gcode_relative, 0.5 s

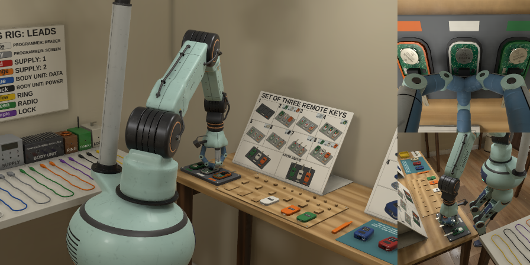R 374 445 15, 1 1 -100, 21 98 1, 0, tips 0 -5 131, 5 4 131, -6 4 131. Base. Camera -509 -1327 770, 40 87 -30, 91 -41 2

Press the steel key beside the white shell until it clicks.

G91 G1 X10.5 Y-30.2 Z23.2 A0.0 B0.0 C0.0 S13.2
M100 (thumb) 0.0 0.9 -1.3
M100 (index) -1.0 -1.0 -1.2
M100 (middle) 1.0 -1.1 -0.5
